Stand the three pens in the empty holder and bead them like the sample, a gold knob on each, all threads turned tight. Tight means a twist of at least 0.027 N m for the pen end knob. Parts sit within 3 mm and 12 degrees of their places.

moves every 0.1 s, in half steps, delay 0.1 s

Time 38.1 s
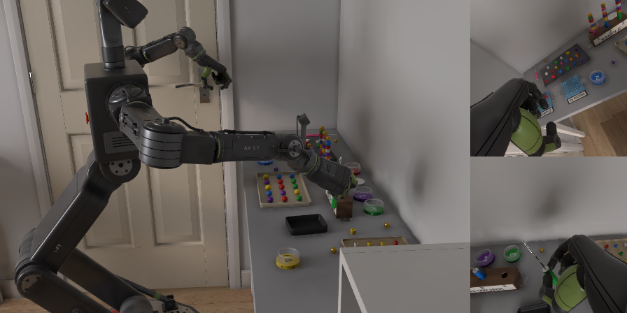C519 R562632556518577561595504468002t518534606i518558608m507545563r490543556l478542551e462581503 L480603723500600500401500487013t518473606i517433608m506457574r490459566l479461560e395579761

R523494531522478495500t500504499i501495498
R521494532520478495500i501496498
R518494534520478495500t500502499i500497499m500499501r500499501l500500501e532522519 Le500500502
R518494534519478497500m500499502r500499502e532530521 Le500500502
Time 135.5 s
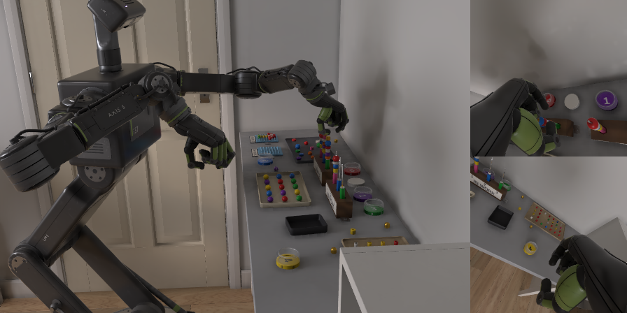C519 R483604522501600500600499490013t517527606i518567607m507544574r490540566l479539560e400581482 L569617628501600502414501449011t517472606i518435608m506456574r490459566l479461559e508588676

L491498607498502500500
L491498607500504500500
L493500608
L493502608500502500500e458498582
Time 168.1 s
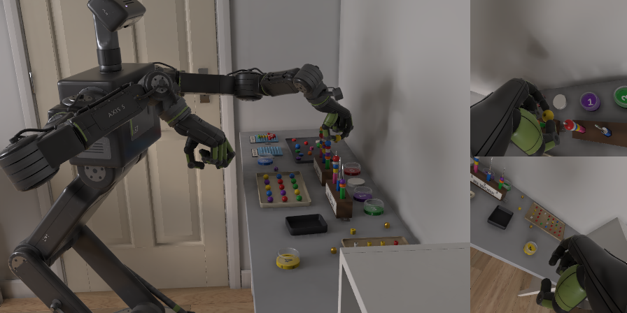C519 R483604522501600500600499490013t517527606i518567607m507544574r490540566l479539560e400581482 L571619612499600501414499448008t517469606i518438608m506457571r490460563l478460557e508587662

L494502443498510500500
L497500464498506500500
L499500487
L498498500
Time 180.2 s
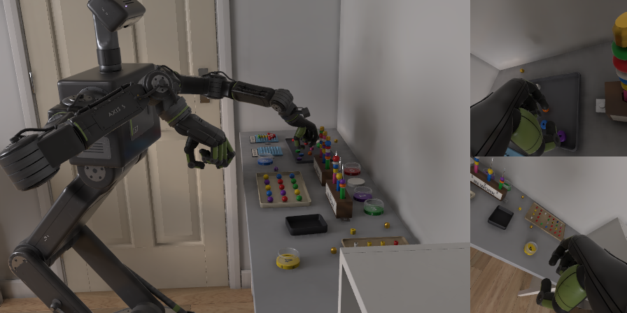C519 R483604523501600500600499490013t517527606i518567607m507544574r490540566l479539560e400581482 L559653697500600500420500440011t517471606i518434608m506457574r490460566l479461559e477599728

L498498500500534498500
L498496500499548498500
L498494501498558500500
L500494500500560500500
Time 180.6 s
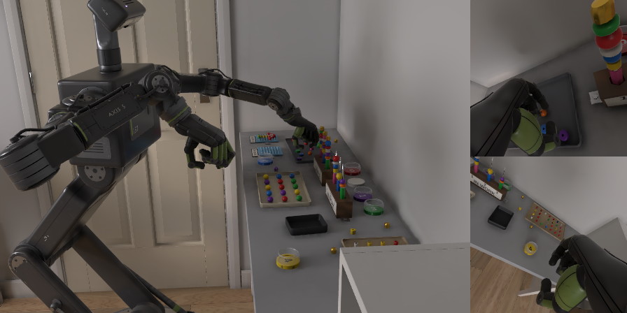C519 R483604523501600500600499490013t517527606i518567607m507544574r490540566l479539560e400581482 L559653697500600500406500466011t517471606i518434608m506457574r490460566l479461559e473597731

L500494500500560500500
L500494500500562500500
L500494500500562498500
L500494500499560498500
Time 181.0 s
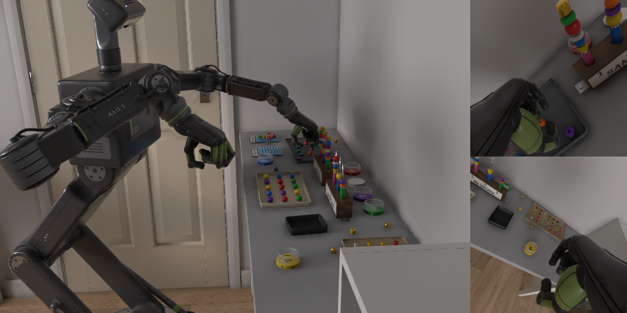C519 R483604523501600500600499490013t517527606i518567607m507544574r490540566l479539560e400581482 L560653696499600500401499512011t517471606i518434608m506457574r490460566l479461559e469594735

L500494502500560498500
L500496500500550498500e505498497
L499496498500538500500
L498496500500522500500
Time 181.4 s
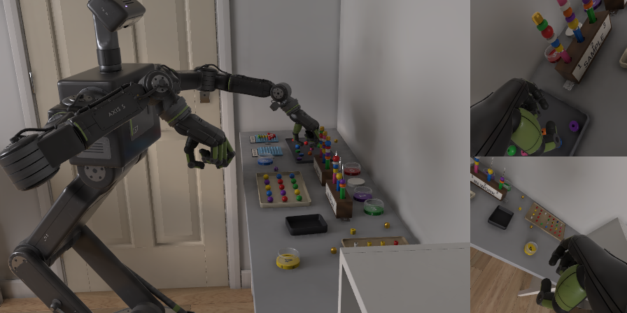C519 R483604523501600500600499490013t517527606i518567607m507544574r490540566l479539560e400581482 L560652697500600500413500550011t517471606i518434608m506457574r490460566l479461559e469594735

hold
hold
hold
L485502500505510505500
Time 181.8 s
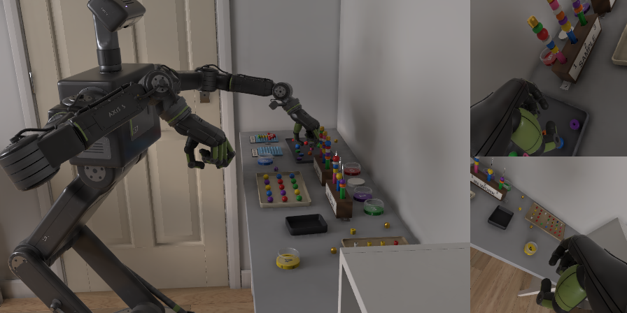C519 R483604523501600500600499490013t517527606i518567607m507544574r490540566l479539560e400581482 L560652697500600500417500556011t517471606i518434608m506457574r490460566l479461559e469594734

L473508501510520511500
L464512503511526513500
L460514504513530516500
L468516504511524513500
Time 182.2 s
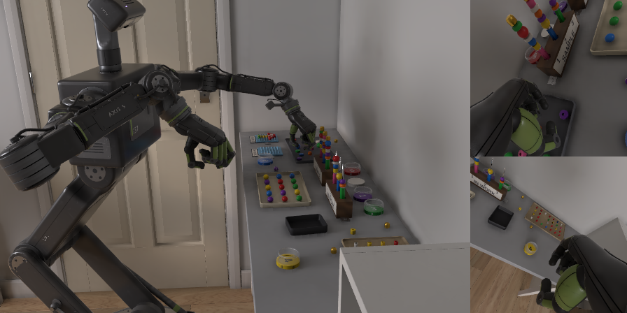C519 R483604523501600500600499490013t517527606i518567607m507544574r490540566l479539560e400581482 L554654697493599507427490568011t517471606i518434608m506457574r490460566l479461559e470594734

L479520501508514508500
L489522501503506505500
L496522501
L498516500
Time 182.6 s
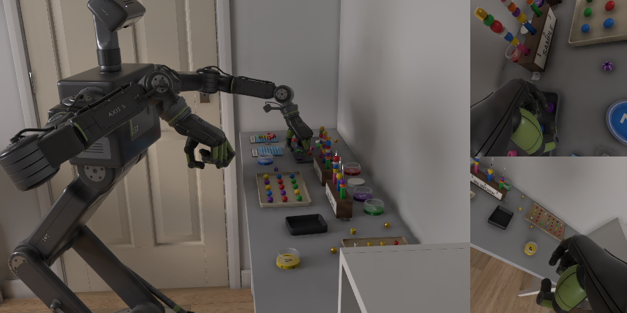C519 R483604523501600500600499490013t517527606i518567607m507544574r490540566l479539560e400581482 L550659698488598513435483574011t517471606i518434608m506457574r490460566l479461559e471595733

L498510500
L500506500
hold
hold
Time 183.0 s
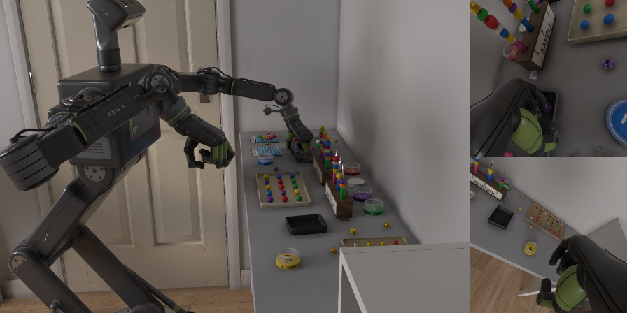C519 R482604523501600500600499490013t517527606i518567607m507544574r490540566l479539560e400581482 L550661698489599512435483574011t517471606i518436607m506457574r490460566l479461559e471596733

Li499499501
hold
L498506501
L498508501
Li499498502
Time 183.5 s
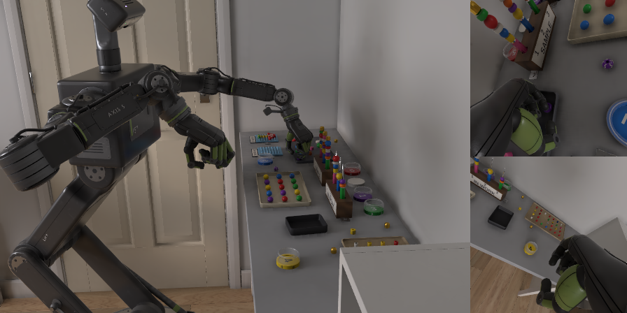C519 R482604523501600500600499490013t517527606i518567607m507544574r490540566l479539560e400581482 L550661698489599512435483574010t517471606i518436607m506457574r490460566l479461559e471596733

hold
Li499497503
hold
Li499496503
L503506503i499496503
L510508502
L514508503i498496503
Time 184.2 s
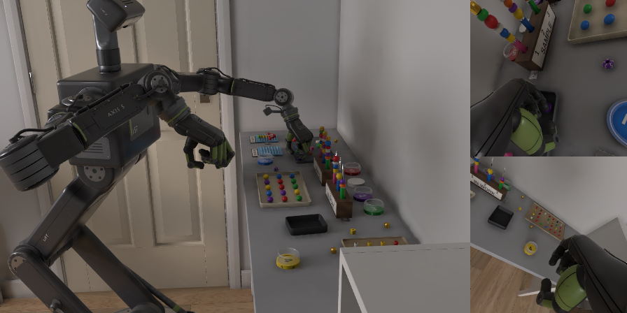C519 R482604523501600500600499490013t517527606i518567607m507544574r490540566l479539560e400581482 L550661698489599512434484574010t517471606i518436607m506457574r490460566l479461559e471596733

L515506504
L515506504i498495503
L514508503i498495503
L514508503i498495503
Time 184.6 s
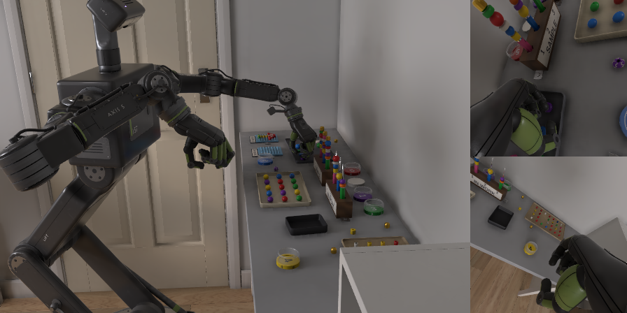C519 R482604523501600500600499490013t517527606i518567607m507544574r490540566l479539560e400581482 L554661698489599512435484574010t517471606i518436607m506457574r490460566l479461559e474598730

L512508503
hold
L501506502i498495503
L500496502
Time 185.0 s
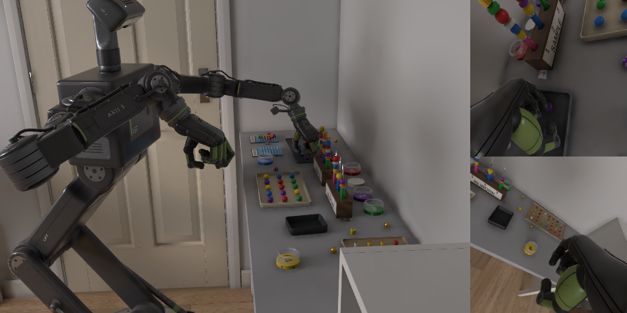C519 R482604523501600500600499490013t517527606i518567607m507544574r490540566l479539560e400581482 L557661699489599512435484574011t517471606i518435607m506457574r490460566l479461559e476599729

L500486502502500500500i498495503
L500476500500498498500
L500468498499494498500i500502499
L501472496497486495500i501504497
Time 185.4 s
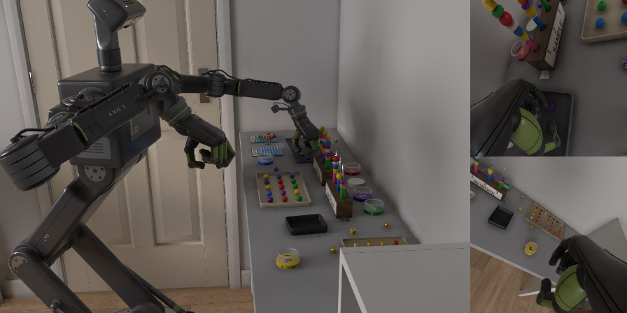C519 R483604523500600500600500490013t517527606i518567607m507544574r490540566l479539560e400581482 L557659699489599512434484573013t517471606i516430611m506457574r490460566l479461559e476598729

L504482493494478490500
L505488489491470487500
L507488487489466487500i500501500
L505488489489470487500
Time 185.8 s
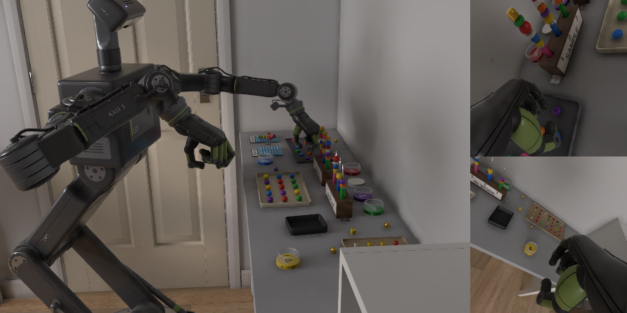C519 R483604523501600500600499490013t517527606i518567607m507544574r490540566l479539560e400581482 L558655697494600506422491562011t517471606i517434608m506457574r490460566l479461559e472596732

L502490492492478490500e487486511
L501494494495488495500
hold
hold
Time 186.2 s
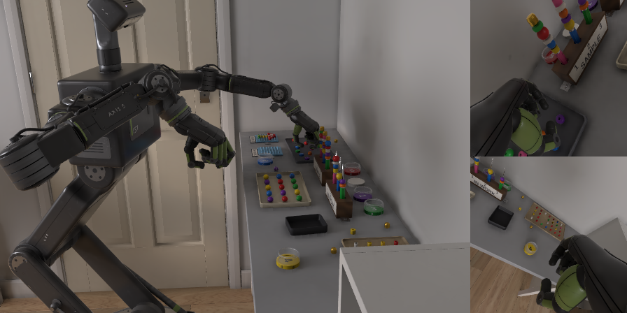C519 R483604523501600500600499490013t517527606i518567607m507544574r490540566l479539560e400581482 L560653695500600500412500548011t517471606i517434608m506457574r490460566l479461559e469594735

hold
L504496509502484500500t500499500
L510492517502466500500t500498500i500503499m500500499
L515490522500454500500i500503500m499500500
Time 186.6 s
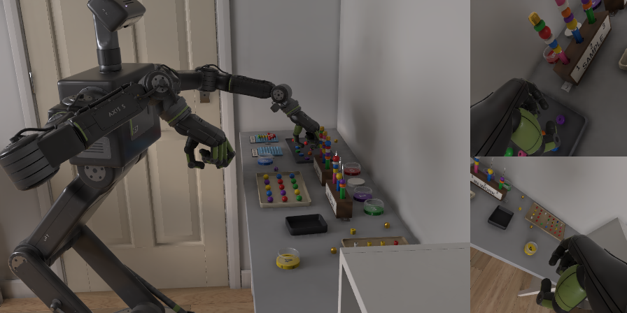C519 R483604523501600500600499490013t517527606i518567607m507544574r490540566l479539560e400581482 L560653696500600500410500544011t517471606i517434608m506457574r490460566l479461559e469594735

L518490525500444500500t500498499i500503499m500500499
L520492528500440500500t500501500i500501500m500500501
L522496528500440500500t500498499i500503499m500500499
L522498528500440500500t500500501i500500501m500500501
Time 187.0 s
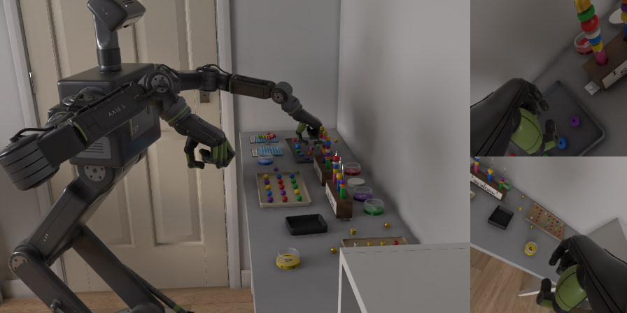C519 R483604523501600500600499490013t517527606i518567607m507544574r490540566l479539560e400581482 L565652701500600500400500505007t517469606i518437607m506457574r490460566l479461559e471594734

L522498528500440500500i500499500
L521498530500440500500
L521498530500440500500
L520496528500440498500e540508467
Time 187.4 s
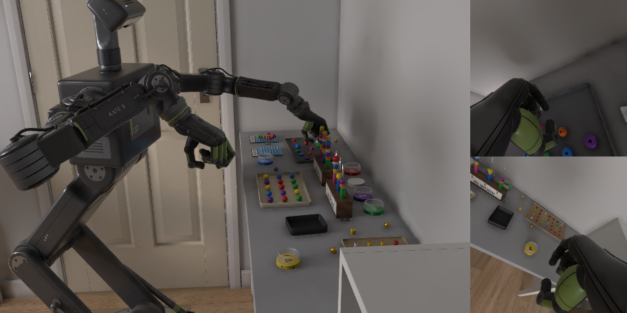C519 R483604523501600500600499490013t517527606i518567607m507544574r490540566l479539560e400581482 L570652708500600499408499460007t517469607i518437608m506457574r490460566l479461559e476597729

L520498528502440499500e543506461
L521498530502440500500
L520498528500442500500
L515496522500452500500
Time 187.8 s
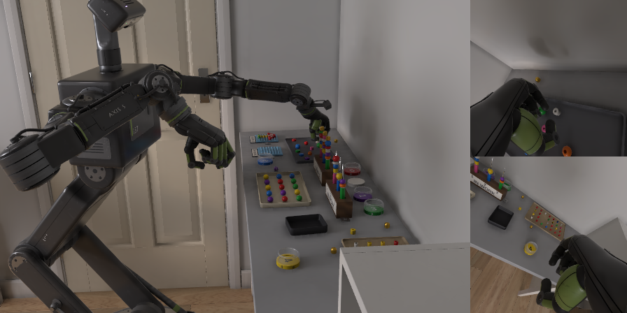C519 R483604523501600500600499490013t517527606i518567607m507544574r490540566l479539560e400581482 L575652715500600500436500423008t517469607i518437608m506457574r490460566l479461559e485599720

L510498517502466500500
L506498510502482500500
L501498502500494500500
hold
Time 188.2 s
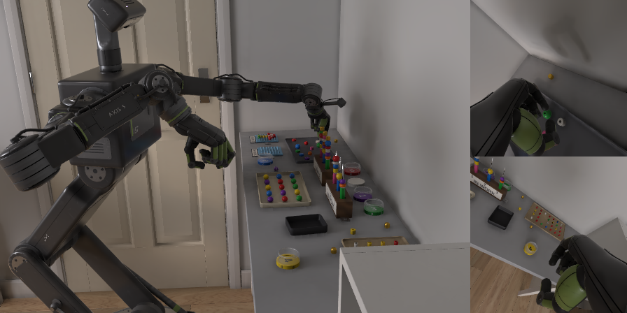C519 R483604523501600500600499490013t517527606i518567607m507544574r490540566l479539560e400581482 L578652718500600500460500409008t517469607i518437608m506457574r490460566l479461559e492600712

hold
L497512497
L497530495
L499540496
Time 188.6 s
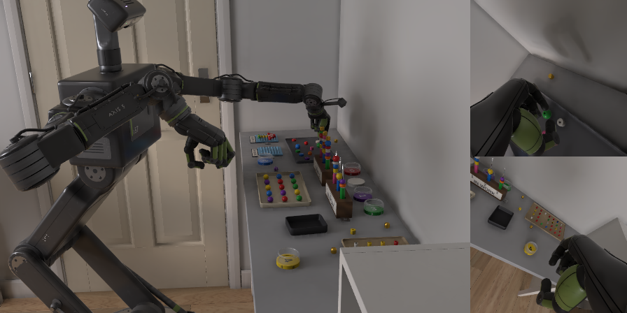C519 R483604523501600500600499490013t517527606i518567607m507544574r490540566l479539560e400581482 L578653718500600500460500408008t517469607i518437608m506457574r490460566l479461559e492600712

L499542498
L498532500
L498520500
L498508500
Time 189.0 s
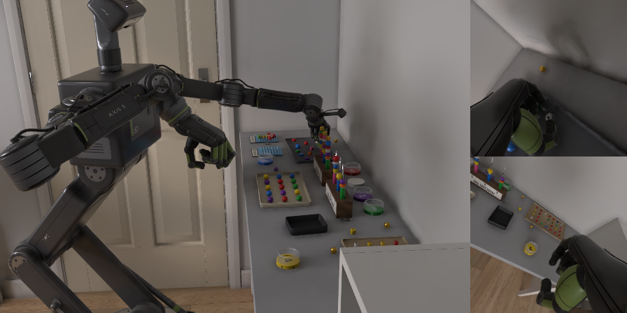C519 R483604523501600500600500490013t517527606i518567607m507544574r490540566l479539560e400581482 L578662718499600500460499408008t517469607i518437608m506457574r490460566l479461559e492604710

hold
hold
Lt500495500i500505500
hold
hold
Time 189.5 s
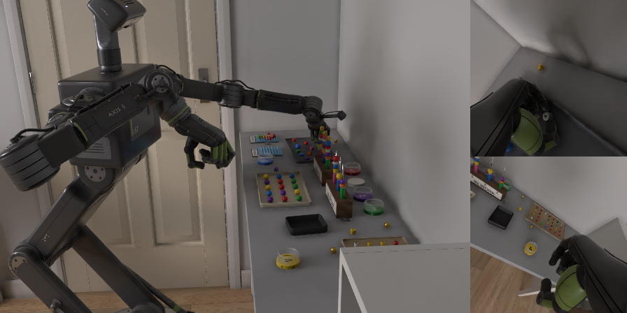C519 R483604523501600500600499490013t517527606i518567607m507544574r490540566l479539560e400581482 L578663717500600500460500408006t517468607i518437608m506457574r490460566l479461559e492604709

Lt500502499i500501499
Lt500501499m500500498r500500499l500500499
Li500502499m500500497r500500498l500500498
Li500501500
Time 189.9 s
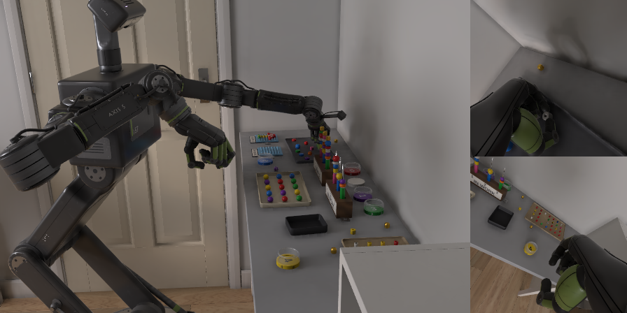C519 R483604523501600500600499490013t517527606i518567607m507544574r490540566l479539560e400581482 L578663717500600500460500408004t517467606i518440607m506457574r490460566l479461559e492604709

Lt500499499m500500498r499499498
Li500501500l500499499
L498496500
L498486500r500500499
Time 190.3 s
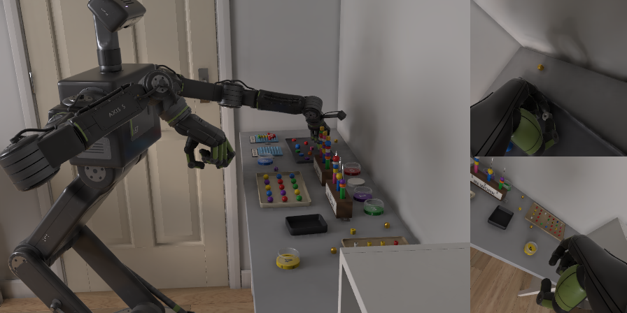C519 R483604523501600500600499490013t517527606i518567607m507544574r490540566l479539560e400581482 L578663718500600500460500408003t517466606i518440608m506457571r490459563l479461557e492604709

L498474501m500500499
L498458500
L499440496t500499500i500502499
L498422485500506500500e500466515
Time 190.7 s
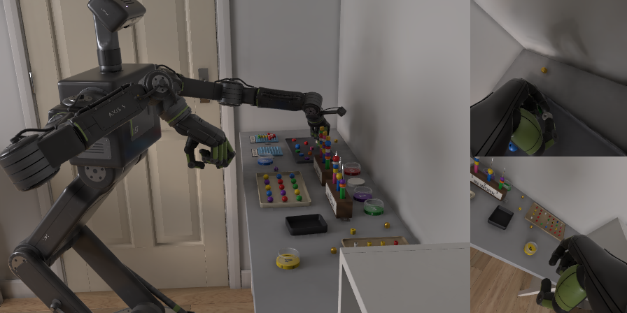C519 R483604523501600500600499490013t517527606i518567607m507544574r490540566l479539560e400581482 L578658717500600500460500408003t517466606i518440608m506457570r490459562l478460557e492602711

L497410470500510500500
L496408451500516500500
L495412439500520500500
L495418433500520500500
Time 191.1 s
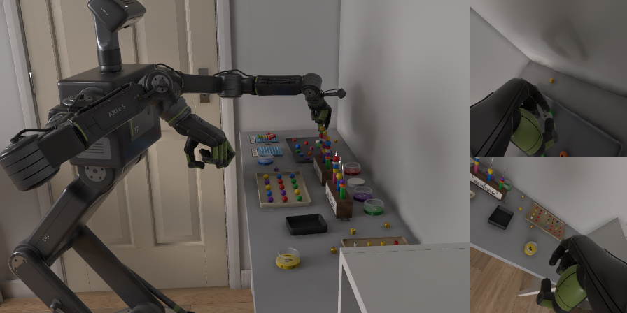C519 R483604523501600500600499490013t517527606i518567607m507544574r490540566l479539560e400581482 L578640711500600500453500412003t517466606i518441608m506457570r490459562l479460557e492596713

L496422429500522500500
L495428422500522500500
L495436416500522500500e521474476
L494450410500524502500
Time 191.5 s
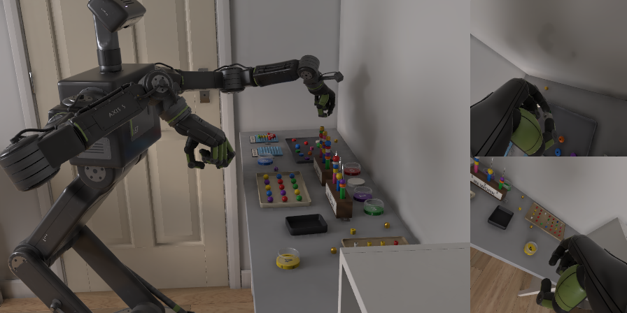C519 R483604523501600500600499490013t517527606i518567607m507544574r490540566l479539560e400581482 L577623695501600500440501420003t517466606i518441608m506457570r490459562l479460557e494591711

L494462403500524502500
L493478399500522500500
L493490397500520500500
L493496397500520500500
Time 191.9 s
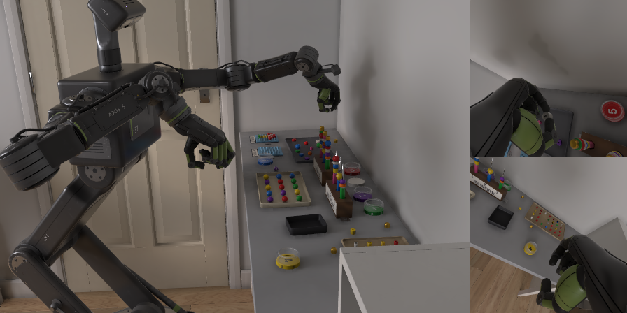C519 R483604523501600500600499490013t517527606i518567607m507544574r490540566l479539560e400581482 L575614674500600501426501432003t517466606i518441608m506457570r490459562l479460557e499588704

L494498395498522500500e520498454
L492498395498522500500e522494448
L492498397500520500500e521494441
L493498397500520500500
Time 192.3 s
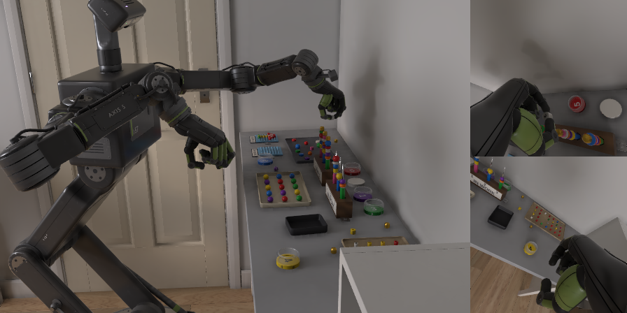C519 R483604522501600500600500490013t517527606i518567607m507544574r490540566l479539560e400581482 L574614651500600501416500445003t517466606i518441608m506457570r490459562l479460557e504588693

L493500397498522500500
L493500399498522500500
L493504399500522500500
L493508399500520498500
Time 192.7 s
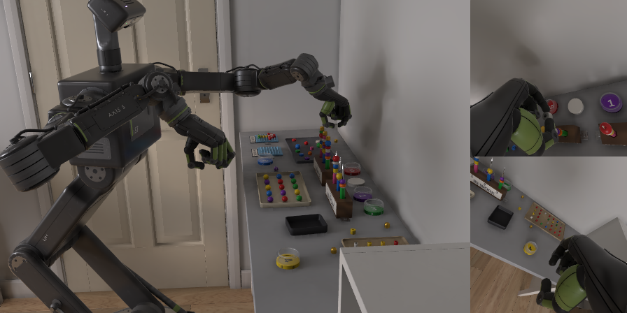C519 R483604522501600500600499490013t517527606i518567607m507544574r490540566l479539560e400581482 L572614627500600501409500460003t517466606i518441608m506457570r490459562l479460557e507587679

L493512399499520498500
L492514401498522500500e502496428
L492516401500522500500e496496427
L494516412500518498500e493496432
